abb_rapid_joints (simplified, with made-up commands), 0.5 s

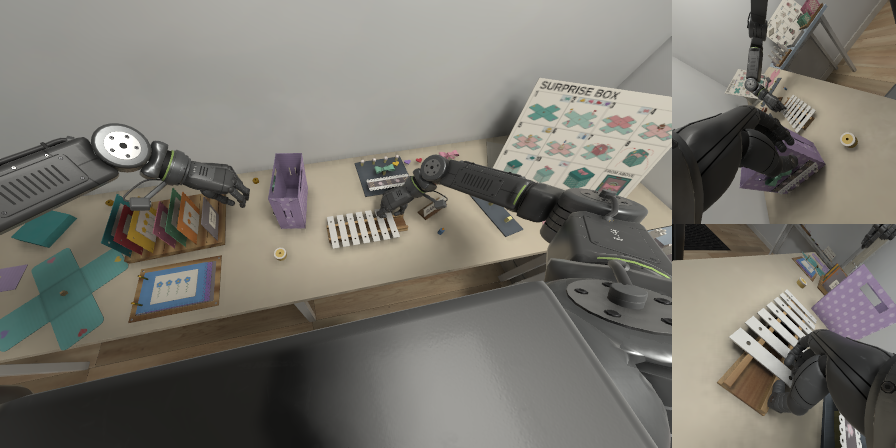R joints 47 57 -72 84 109 -56 -82, 454 -258 812, 0 0 -100, 1 100 0, 13, tips 14 21 91, 14 57 91, 6 36 62, -8 34 56, -18 33 50. L joints 85 60 -94 107 121 -53 -68, 456 148 1004, 10 -14 -98, 17 98 -12, 12, tips 13 -27 105, 20 -52 106, 5 -52 106, -8 -34 55, -18 -33 50. Torso joints 768. Base. Head -12 60. Camera 118 -14 1421, 49 -10 -87, -20 -98 0
T_ROB_R: MoveAbsJ [46.8,57.5,-72.5,84.4,108.8,-56.4,-81.6], v10, fine, tool0;
T_ROB_R: g_MoveTo 12.7;
T_ROB_R: Set_thumb [14.0,21.3,90.5];
T_ROB_R: Set_index [14.4,56.9,91.0];
T_ROB_R: Set_middle [5.7,36.1,62.0];
T_ROB_R: Set_ring [-8.3,33.7,55.5];
T_ROB_R: Set_little [-17.9,32.8,50.2];
T_ROB_L: MoveAbsJ [84.6,59.6,-93.9,107.3,121.4,-53.3,-68.2], v10, fine, tool0;
T_ROB_L: g_MoveTo 12.4;
T_ROB_L: Set_thumb [12.5,-26.8,104.6];
T_ROB_L: Set_index [20.4,-51.9,105.6];
T_ROB_L: Set_middle [4.8,-51.6,105.6];
T_ROB_L: Set_ring [-8.1,-33.5,55.4];
T_ROB_L: Set_little [-17.6,-32.7,49.8];
Set_torso [768.4];
Set_base [0.0,0.0,0.0];
Set_head [-11.7,60.0];

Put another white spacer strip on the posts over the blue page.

T_ROB_R: MoveAbsJ [46.6,57.2,-72.5,83.8,108.9,-56.3,-81.9], v10, fine, tool0;
T_ROB_R: g_MoveTo 5.0;
T_ROB_R: Set_thumb [14.0,26.2,90.5];
T_ROB_R: Set_index [15.2,50.9,91.2];
T_ROB_R: Set_middle [5.7,36.1,62.1];
T_ROB_R: Set_ring [-8.7,33.7,54.9];
T_ROB_R: Set_little [-17.6,32.1,50.0];
T_ROB_L: MoveAbsJ [84.6,59.5,-93.9,107.2,121.4,-53.3,-68.2], v10, fine, tool0;
T_ROB_L: g_MoveTo 12.3;
T_ROB_L: Set_thumb [12.6,-26.4,103.7];
T_ROB_L: Set_index [20.3,-52.3,104.9];
T_ROB_L: Set_middle [4.8,-51.8,105.7];
T_ROB_L: Set_ring [-8.1,-33.5,55.8];
T_ROB_L: Set_little [-17.4,-32.7,50.0];
Set_base [0.0,0.1,0.0];
Set_head [-11.8,60.0];
